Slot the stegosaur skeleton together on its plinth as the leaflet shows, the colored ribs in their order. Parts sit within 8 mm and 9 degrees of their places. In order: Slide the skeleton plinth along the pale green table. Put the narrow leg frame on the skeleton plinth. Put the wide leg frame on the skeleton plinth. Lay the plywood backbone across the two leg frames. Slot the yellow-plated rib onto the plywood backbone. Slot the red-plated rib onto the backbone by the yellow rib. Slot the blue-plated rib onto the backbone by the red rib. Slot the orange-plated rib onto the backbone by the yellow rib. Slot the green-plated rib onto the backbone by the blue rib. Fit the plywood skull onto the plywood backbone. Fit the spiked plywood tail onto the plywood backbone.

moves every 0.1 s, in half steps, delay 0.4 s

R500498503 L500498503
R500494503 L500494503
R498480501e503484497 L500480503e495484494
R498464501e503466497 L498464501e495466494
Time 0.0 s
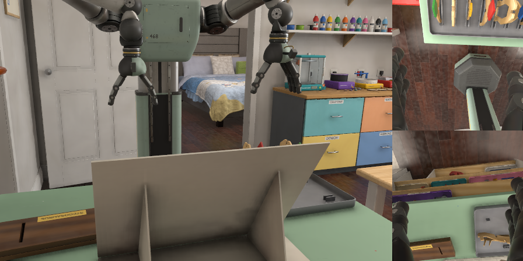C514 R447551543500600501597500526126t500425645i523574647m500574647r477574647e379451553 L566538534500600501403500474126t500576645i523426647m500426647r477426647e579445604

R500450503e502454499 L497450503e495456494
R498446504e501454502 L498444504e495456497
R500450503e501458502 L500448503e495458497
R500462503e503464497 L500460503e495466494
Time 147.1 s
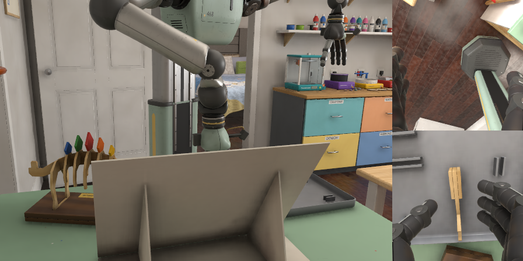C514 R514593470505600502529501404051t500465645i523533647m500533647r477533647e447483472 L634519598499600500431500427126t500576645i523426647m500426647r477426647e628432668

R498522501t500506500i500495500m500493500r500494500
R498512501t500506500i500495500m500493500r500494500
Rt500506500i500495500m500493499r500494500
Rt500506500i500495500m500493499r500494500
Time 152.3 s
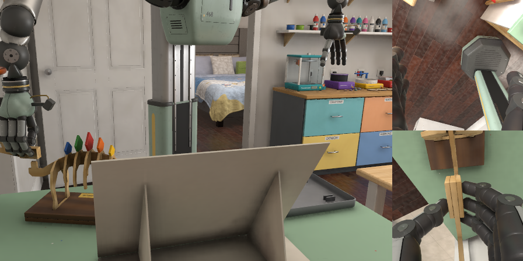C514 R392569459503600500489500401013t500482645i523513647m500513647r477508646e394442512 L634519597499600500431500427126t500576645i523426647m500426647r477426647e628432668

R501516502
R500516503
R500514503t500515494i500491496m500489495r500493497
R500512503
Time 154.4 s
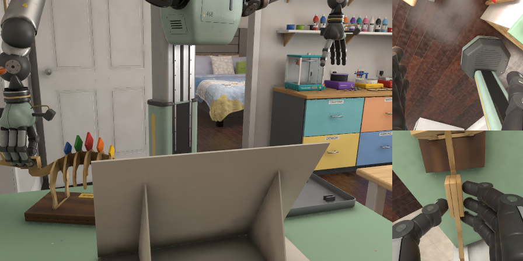C514 R392576458503600497489498401020t500479645i523515647m500516647r477510647e394445510 L634519597499600500431500427126t500576645i523426647m500426647r477426647e628432668

R508434509t500487500i500513500m500512500r500513500
R516424516t500487500i500512500m500513500r500513500
R521418522t500491500m500509500
R522416523t500496500
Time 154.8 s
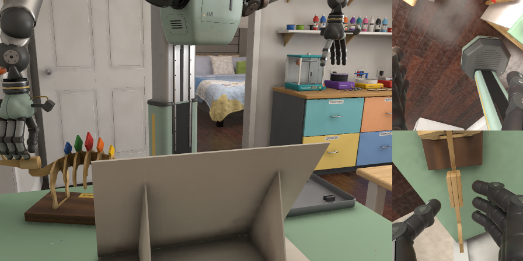C514 R391569458503600497489497401044t500467646i523529647m500529647r477528647e393443513 L634519597499600500431500427126t500576645i523426647m500426647r477426647e628432668

R521422522
R518434519
R514454514
R509470511
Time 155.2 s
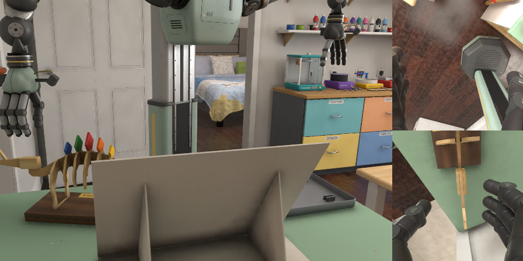C514 R395553462503600497489497401069t500455646i523541647m500542647r477542647e391434522 L634519597499600500431500427126t500576645i523426647m500426647r477426647e628432668

R502484506
hold
hold
hold
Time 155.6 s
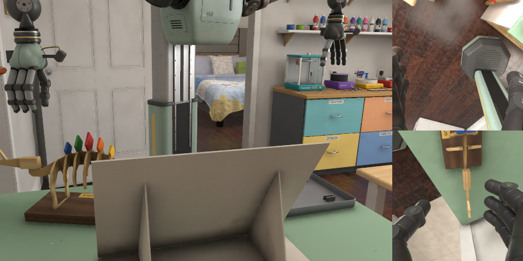C514 R399540465503600497489497401071t500455646i523542647m500543647r477543647e391427529 L634519598499600500431500427126t500576645i523426647m500426647r477426647e628432668

hold
hold
hold
hold
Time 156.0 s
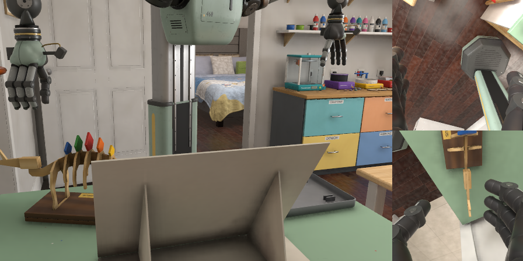C514 R399539465503600497489498401071t500455646i523542647m500543647r477543647e391425530 L634519597499600500431500427126t500576645i523426647m500426647r477426647e628432668

hold
hold
hold
hold
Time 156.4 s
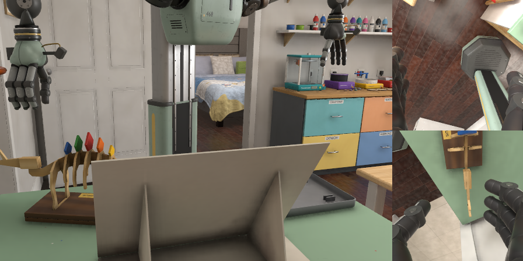C514 R399539465503600497489498401071t500455646i523542647m500543647r477543647e391425530 L634519597499600500431500427126t500576645i523426647m500426647r477426647e628432668

hold
hold
hold
hold
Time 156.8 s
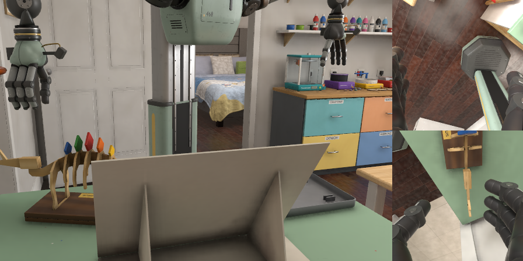C514 R399539465503600497489498401071t500455646i523542647m500543647r477543647e391425530 L634519597499600500431500427126t500576645i523426647m500426647r477426647e628432668

done
